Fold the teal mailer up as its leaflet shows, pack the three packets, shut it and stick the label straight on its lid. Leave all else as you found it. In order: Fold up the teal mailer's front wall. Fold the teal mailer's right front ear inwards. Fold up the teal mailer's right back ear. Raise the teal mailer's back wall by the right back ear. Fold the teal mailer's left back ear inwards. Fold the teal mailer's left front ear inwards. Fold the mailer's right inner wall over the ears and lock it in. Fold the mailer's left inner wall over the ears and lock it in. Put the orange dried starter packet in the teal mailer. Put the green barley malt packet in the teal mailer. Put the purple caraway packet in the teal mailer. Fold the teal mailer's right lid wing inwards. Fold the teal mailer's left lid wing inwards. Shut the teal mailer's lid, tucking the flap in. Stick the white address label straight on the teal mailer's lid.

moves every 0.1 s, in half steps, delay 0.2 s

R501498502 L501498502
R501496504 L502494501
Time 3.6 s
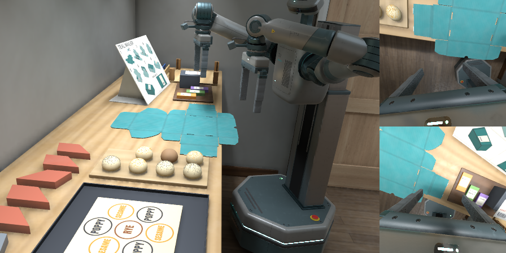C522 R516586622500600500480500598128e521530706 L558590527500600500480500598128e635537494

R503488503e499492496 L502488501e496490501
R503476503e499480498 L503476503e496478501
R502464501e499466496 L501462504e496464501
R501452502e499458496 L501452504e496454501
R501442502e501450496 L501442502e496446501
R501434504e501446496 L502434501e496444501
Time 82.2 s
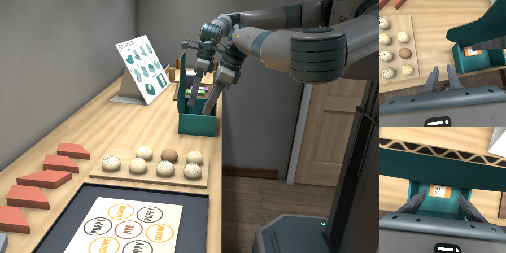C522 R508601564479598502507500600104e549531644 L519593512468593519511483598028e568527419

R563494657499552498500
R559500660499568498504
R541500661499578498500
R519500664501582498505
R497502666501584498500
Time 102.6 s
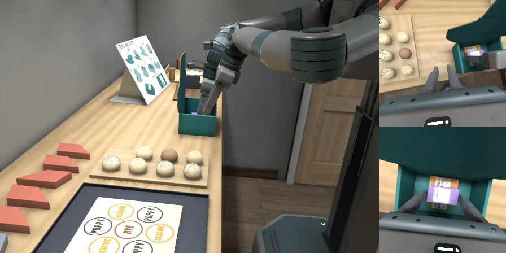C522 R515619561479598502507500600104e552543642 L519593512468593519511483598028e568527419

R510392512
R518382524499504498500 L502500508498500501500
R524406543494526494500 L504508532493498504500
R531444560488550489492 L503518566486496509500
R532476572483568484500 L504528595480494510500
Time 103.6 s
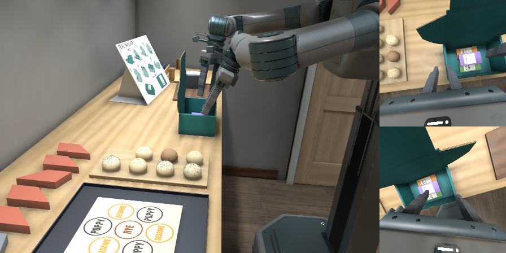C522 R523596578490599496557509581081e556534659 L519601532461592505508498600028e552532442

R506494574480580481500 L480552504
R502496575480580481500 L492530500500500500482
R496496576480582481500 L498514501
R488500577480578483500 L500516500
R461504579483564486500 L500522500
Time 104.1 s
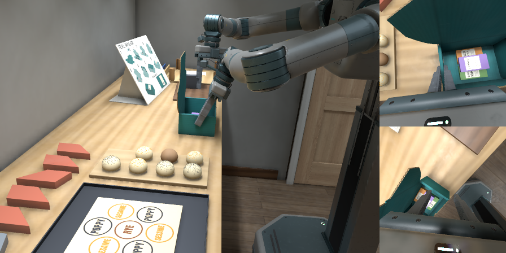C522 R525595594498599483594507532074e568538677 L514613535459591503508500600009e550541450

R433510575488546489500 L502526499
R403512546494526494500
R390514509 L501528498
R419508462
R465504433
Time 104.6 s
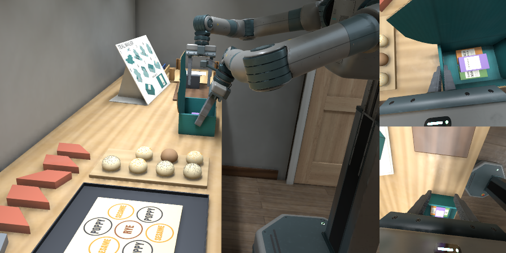C522 R513597609499597474600500493074e576540685 L514613535459591503508501600009e551541450

R496500440
hold
hold
hold
hold
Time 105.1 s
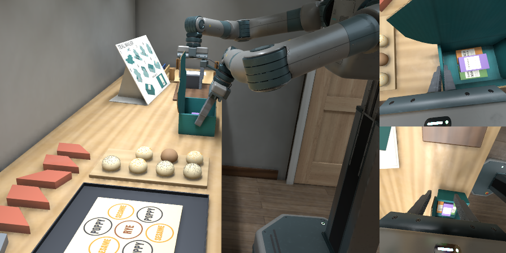C522 R506598600498597474600500493074e568541676 L514613535459591503508500600009e550541450

hold
hold
R497500497
R496500495
hold
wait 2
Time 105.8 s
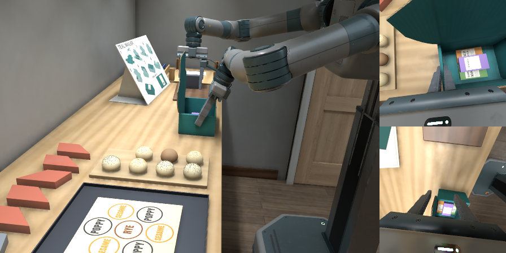C522 R506598599498597474600500493074e568541675 L514613535459591503508500600009e551541450

R518500503
R537500505
R554502504
R557504495
R555510481
R549514468500500500497
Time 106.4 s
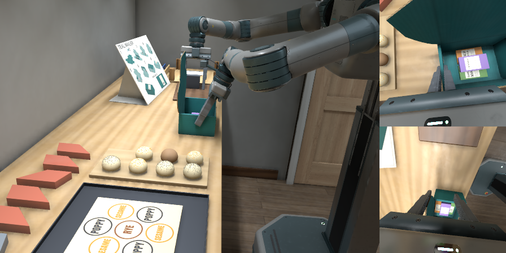C522 R509598600498597474600500493074e570541678 L514613535459591503508500600009e551541450

R537516457506500498500
R525518453510500497500
R511518455510498497500
R505518461
R499514471
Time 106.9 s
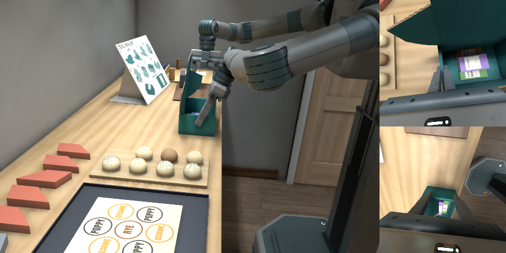C522 R520600594497597477600501492071e570544678 L514613535459591503508500600009e551541450

R500512479
R500514485
R500518494
R499522496
R499522498
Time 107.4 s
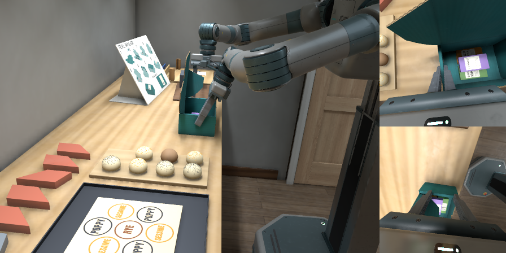C522 R521603588498598479600500493071e567545673 L514613535459591503508500600009e551541450

R500524500
hold
hold
R498524501502500499500 L504510499500500500519e500500500
L508492500e498490499
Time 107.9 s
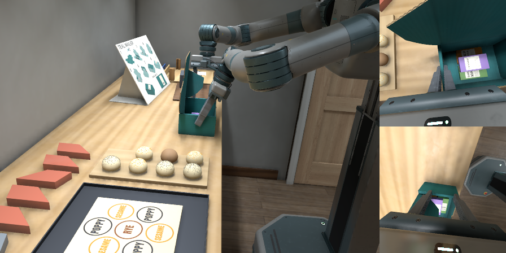C522 R521604587498598479600500493071e567546673 L514613535459591503508500600009e550541450

L513450502e494472494
L527422498501502502500e494458487
L531416493500518500500e501448470
L529420485499538498505e513442448
L513440469497560497500e530440422
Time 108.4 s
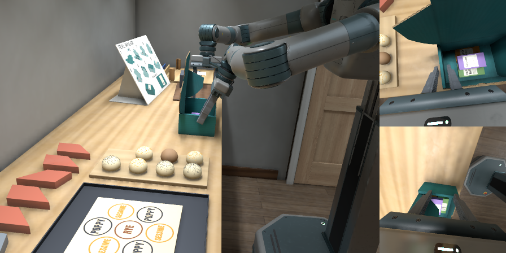C522 R521604587498598479600500493071e567546673 L517608535459591503508500600028e550538449

L497462455497574497504e546442404
L481480445497582497500
L475490441497584497504
L472494442497584497500
L470496444497584497503e540462446
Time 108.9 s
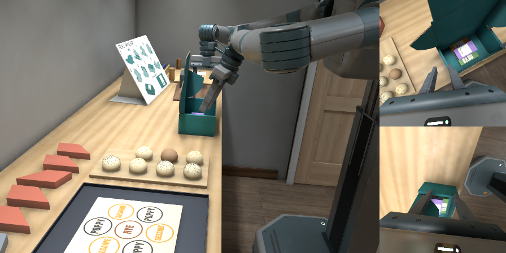C522 R521604587498598479600500493071e567546673 L519597528465592518548502588037e556526433

L464496452497582497500e524466468
L456496459498580499500e509474487
L448498474498580499500
L441500485498582499500
L424500496497574497500
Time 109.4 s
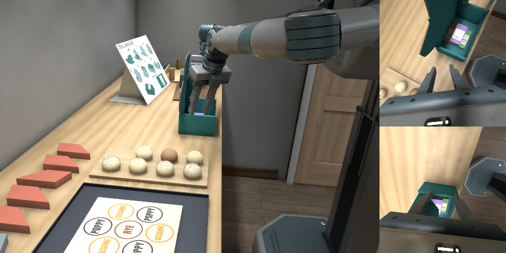C522 R521604587498598479600500493071e567546673 L512596517483593532590501543044e564518423

L406502502498560499500
L389502513498540501500
L380506524e434512606
L410506547e444504597
L460504567498500501504
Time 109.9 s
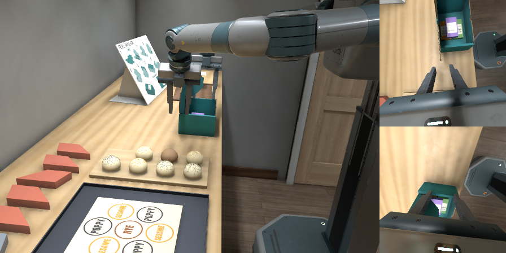C522 R521604587498598479600500493071e567546673 L494596515502594534600500495044e555520435

L509502558
L540502528501500502509
L554504504505500503500
L559506501513500500506
L559500513522500504500
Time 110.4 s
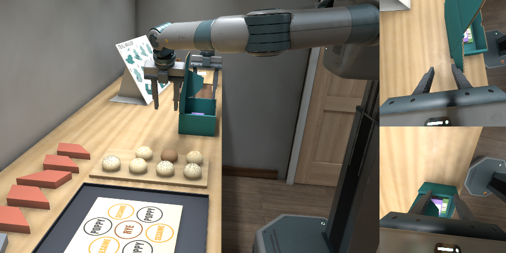C522 R521604587498598479600500493071e567546673 L487596526503594534600500492056e548520447

L557492529530502508506
L547482544535502510500e537526449
L535474558537502505495
L518474566534502500500
L505476565529502498488
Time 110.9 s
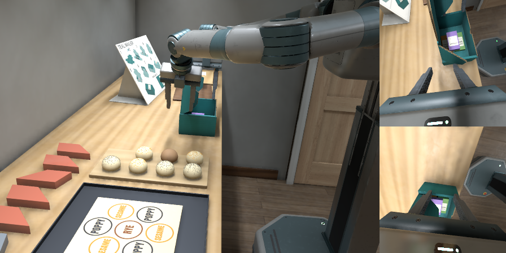C522 R521604587499598479600500494071e567546673 L498596529499588548600506492068e555525434

L497482557520502498500
L494490550512502498485
L493494540
L491498532502500499484
L492500523
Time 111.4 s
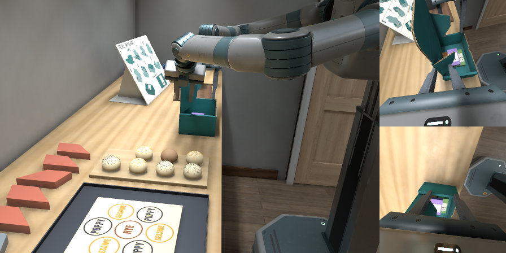C522 R521604587499598479600500494071e567546673 L500591541500577563599507492037e556530435

L495500516500498500488
L495500512
hold
L497502511
hold
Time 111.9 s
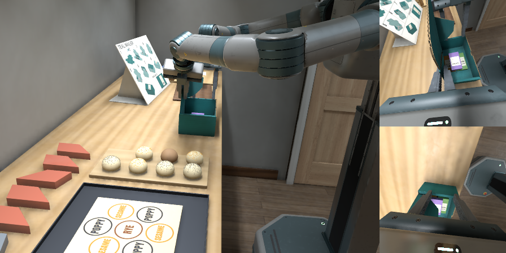C522 R521604587498598479600500493071e567546673 L499590546500577564599506492008e554530439

hold
L499502509
hold
hold
hold
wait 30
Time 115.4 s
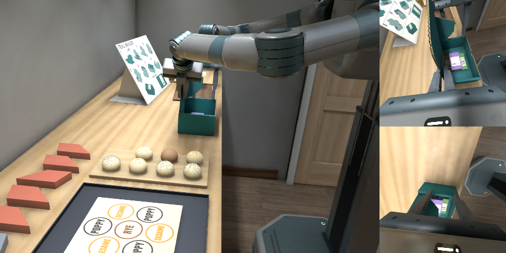C522 R520604587498598479600500492071e567546673 L499590546500577564599506492008e553530439

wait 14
L506478500502500501540e503486491
L512452492500498500540e507470481
L514428491489494499540e498440488
L511422496476488497540e481418514
Re501510496 L506422506467484494540e469404537
Re500510494 L504424513462482493517e465400555
L505426515460482493500e464402567
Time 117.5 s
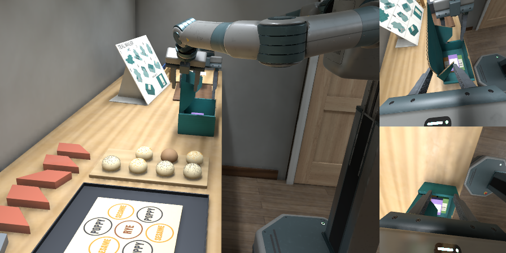C522 R520604587498598479600500492071e567546673 L501582545499579562600506494068e553521438

L505428515460482493500e466400580
L504428520460482493500e469404589
L503428522460480491500
L501428525460480491500
L497430524458482494500
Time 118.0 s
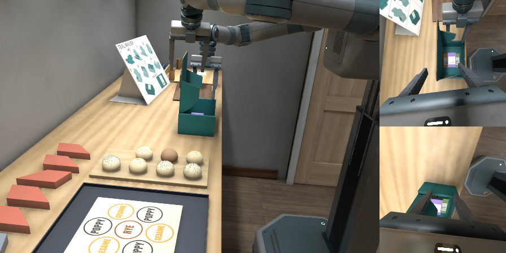C522 R520604587498598479600500492071e567546673 L502566548497593537600501506100e546500452

L480440525460484493500
L459450523465484494500
L439470521475488495500
L432484517e490494591
L449496510
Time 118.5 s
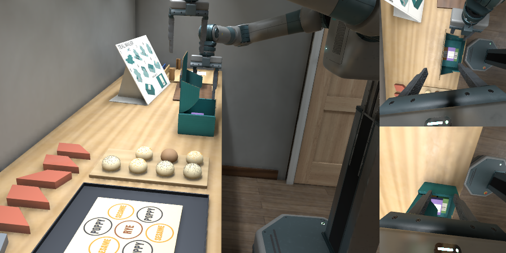C522 R520604587498598479600500492071e567546672 L499551554499600506598500521100e542484476

hold
hold
L497500497
hold
hold
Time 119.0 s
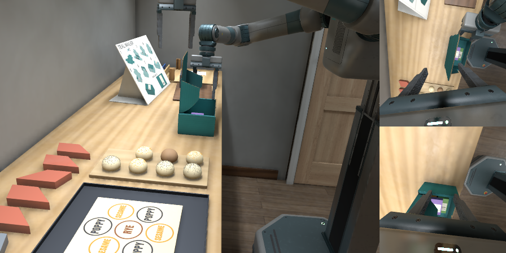C522 R520604587498598478600500492071e567546673 L490549556501600500597499524100e541483488

hold
hold
L498502499
hold
L498502499
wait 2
L479510486
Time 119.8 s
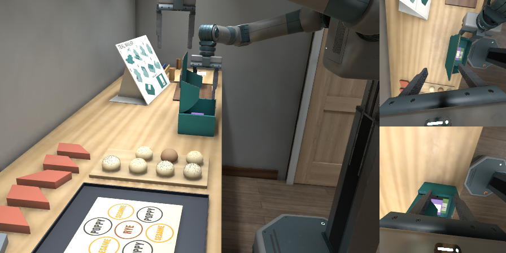C522 R520604587498598478600500492071e567546673 L489549556500600500597500523100e540483488

L463518474
L464528471
L483530480
L509530489499500504500
L527522494501500510500
L536514495501500516500
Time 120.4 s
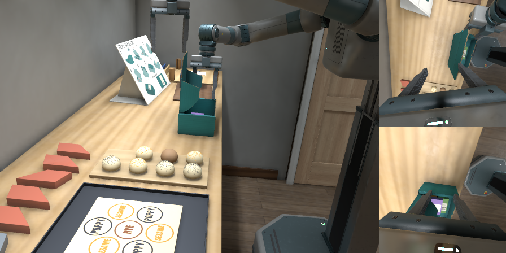C522 R520604587498598478600500492071e567546673 L484553552500600500597499523100e540487488

L541516496501502518500e511482448
L547526498499508523500e515482445
L555540502497516526500
L556558506497526526500
L550568508496530522500
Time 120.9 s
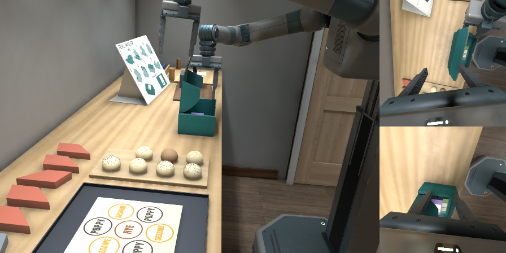C522 R520604587498598479600500492071e567546672 L491554552492600501597508523100e541484478

L539572511493534512500
L529576512492534500500
L518574511494528487500
L509570508495520476500
L501562504497510470500
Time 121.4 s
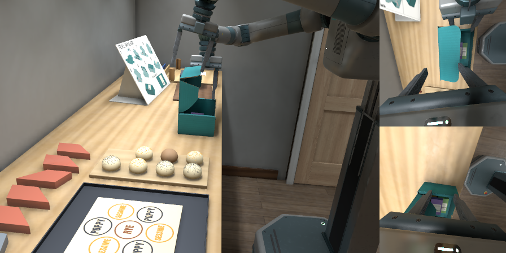C522 R520604587498598478600500492071e567546673 L502567554478598502598522501100e542487473

L500556500496504468500e486548536
L500542500499502475500e490536528
L500526500500500485464
L499508498
L496496499500500500460
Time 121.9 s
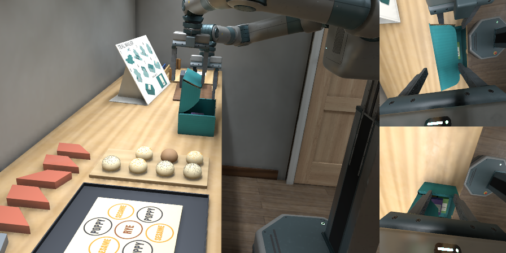C522 R520604587498598479600500492071e567546673 L503580555499600500600501492100e539497479

L493494498499500504474
R502524501 L489486499
L489484499
hold
hold
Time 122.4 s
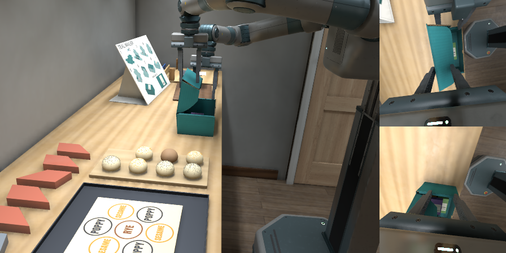C522 R520604587498598478600500492071e567546673 L504579555504600499600496491046e538498480

hold
hold
hold
L511506496500500508500
L524510497502500512500
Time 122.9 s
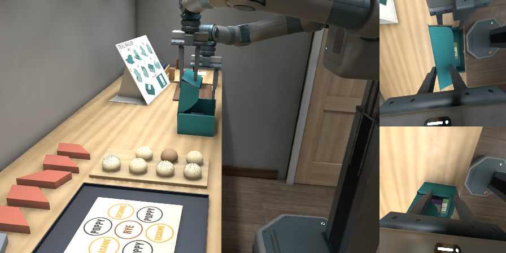C522 R520604587498598478600500492071e567546673 L504577555502600500600498492041e539496479

L536516495502500514500
L538520495502500512503
L538526495501500510503
L534528496499500511500e504498484
L532530496499500511500
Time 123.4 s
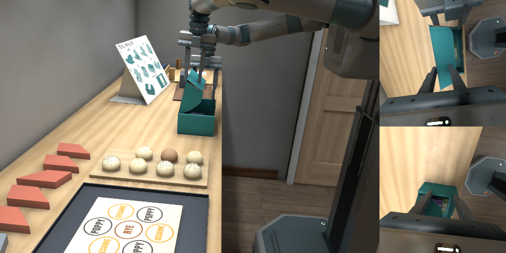C522 R520604587498598479600500492071e567546673 L508579554494600501599506492044e540495475

L532534496501500510500
L530536495501500510500
L526538496501500510504
L522538497501500510500
L520538498501500510500
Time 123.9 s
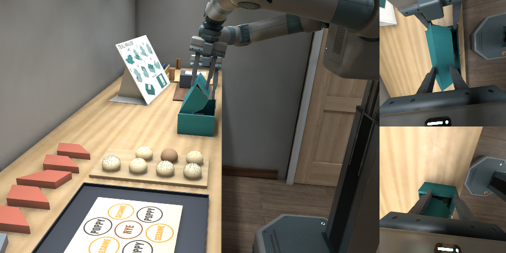C522 R520604587498598479600500492071e567546673 L515584554485599501598515491044e540495472

L518538497502500512500
L516538497500500515500
L513540496500500515500
L511540496500500515503
L508536498500500515500e496518507
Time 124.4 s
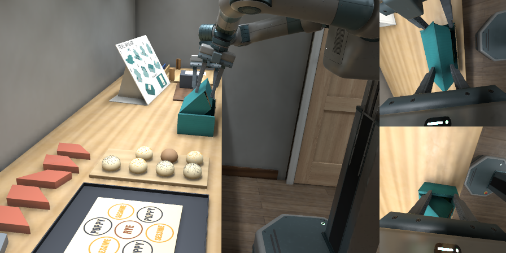C522 R520604587498598479600500492071e567546673 L519591553475597502596525492049e540498472

L506530498502500512500
L506526498501500510500
L506524498500500508500
hold
L504514499499500502500
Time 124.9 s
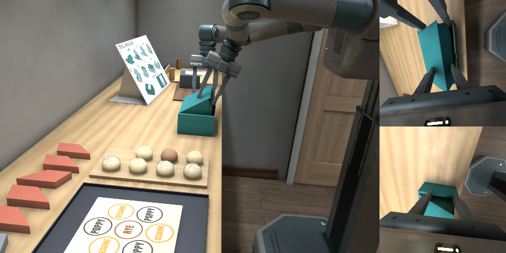C522 R520604587498598479600500492071e567546673 L521596553465593503593536492053e539501473

hold
hold
hold
hold
R503506510 L508514498499500496513
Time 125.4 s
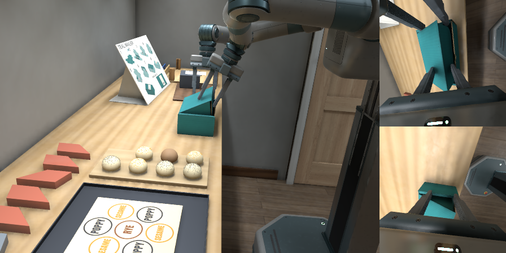C522 R520604587498598479600500492071e567546673 L522598553461592503592539492053e539503473

R506488519 L516520497
R514466540 L518524497
R525442553500498500489 L520524498
R535426567 L518522499
R540424576500500500485 L518526499
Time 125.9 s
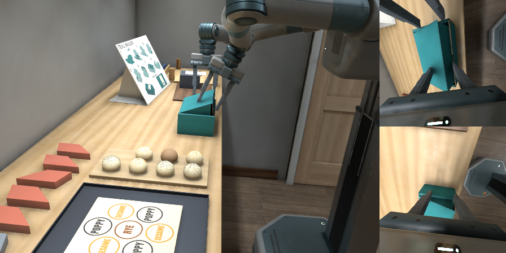C522 R521603590499598479600500493071e569545675 L523600553462592503592538492066e539504474

R541426579 L514530498
R539428580500500500485 L510536499
R539430580 L506540498
R539430580 L502544499
R537430581 L499546498
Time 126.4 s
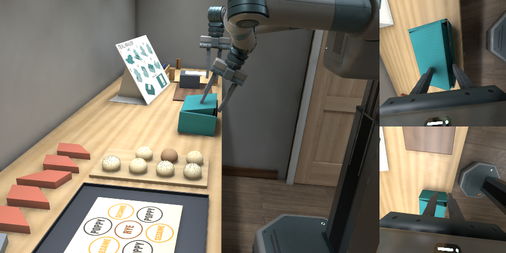C522 R530585608498598479600501493030e578536689 L526602553462592503592538492065e539506474

R534432575 L498544499
R523454554 L498528499
R510476526 L495504497501498502500e500500500
Re504488505 L490470488503500497500e506472479
L484440474507500489492e516450451
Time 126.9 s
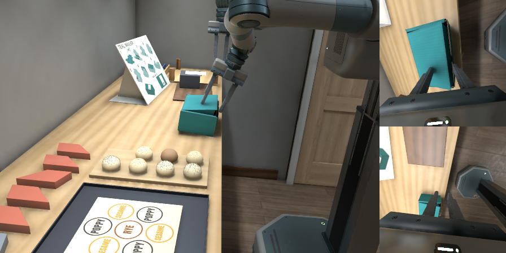C522 R538572623498598479600501493030e590527701 L527602553464593503593536492065e539506473

L477424446511502480500e530446407
L470428421515502473460
L460444404517504466500
L452454398518504463473
L447460397518504463500
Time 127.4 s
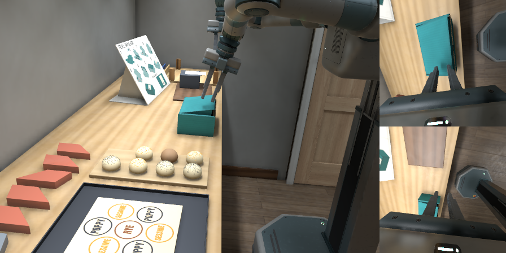C522 R537572623498598479600500493030e590526702 L521591543476597509597524493021e543498460

L452462406517504466500
L469472434512502478500
L488484466507502488500
R504498501
L501500498500500500500
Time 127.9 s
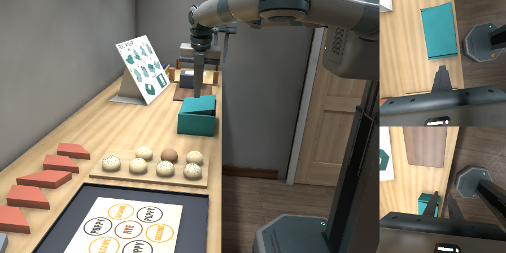C522 R537572623498598479600500493030e591526702 L511583524501598520600501492000e553499439

hold
hold
hold
hold
R506498498 L506498498
hold
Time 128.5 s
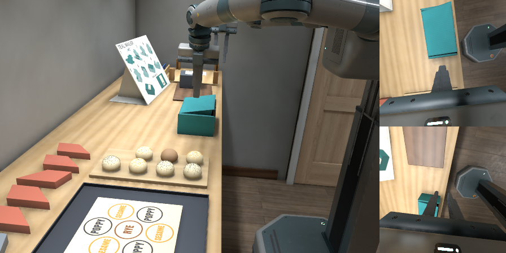C522 R537572623498598479600500493030e591526702 L511583524501598521600500492000e553500438

hold
hold
hold
L516506531492500502500e478492538
L530514562484500503500e462482572
L542518590480500504500e449480601
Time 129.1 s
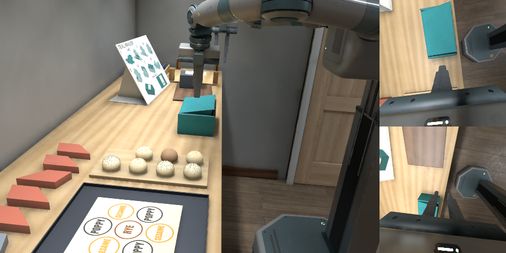C522 R538572623498598479600500493030e591526702 L512583524501598521600501492000e553500438

L544520595478500505500e449482614
L544518595479500506500e452484623
L543522593479500506500e456488631
L541532586485500505500
L534542577490500503500
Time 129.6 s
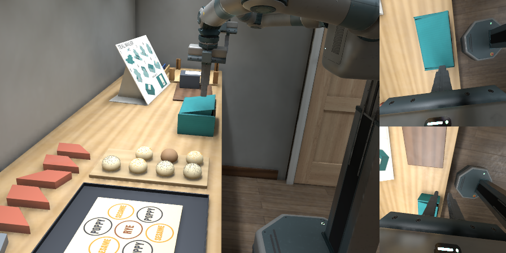C522 R538572623498598479600500493030e591526702 L518587538499600509600502492000e544495457

L525550559
L515552541
L508548520
L504542507
L504536499
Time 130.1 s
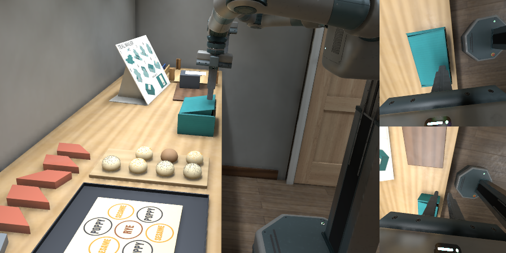C522 R538572623498598479600500493030e591526702 L525595555496600500600504491000e539499477

L504536499e497522505
L502530499
L502524499
L501520498
L501518498
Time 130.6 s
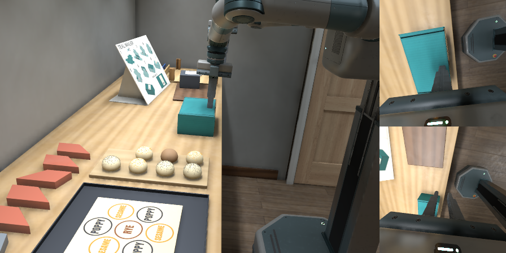C522 R538572623498598479600500493030e591526702 L526604557496600500600504491000e538504479

hold
L501520498
hold
hold
hold
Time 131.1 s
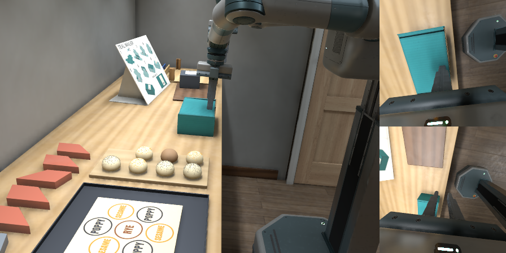C522 R538572623498598479600500493030e591526702 L526605557496600500600504491000e538505479

L503496497
L500472494
L496438480502500499500
R503496497 L488410462504500499500e514444452
L479412433510500499500
L468434409515500495500
L460454391519500494500
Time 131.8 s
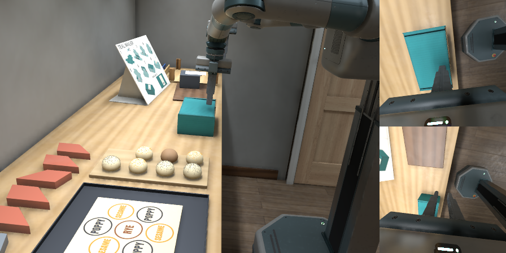C522 R537572624499598479600500493030e591526702 L525600556496600500600504491000e539500475

L454462384521500494500
L454464384522500495500e555512372
L458466391520500496500e554514389
L473474425514500498500e538510428
L488486460e519504467
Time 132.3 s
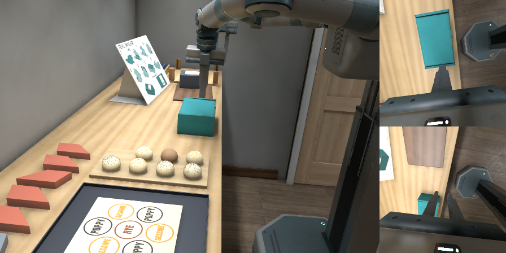C522 R538572623498598479600500493030e591526702 L516586533500599514600501492000e548498448

Le504506493
L500498500
L501498502500500500500
hold
hold
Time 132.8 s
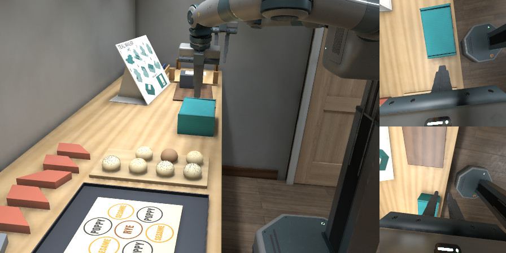C522 R538572623498598479600500493030e591526702 L512583524501598521600500492000e553499438

hold
R508500498499502498500
R514502498498506494500
R522506495495510489500
R531508493490516482500e507502504
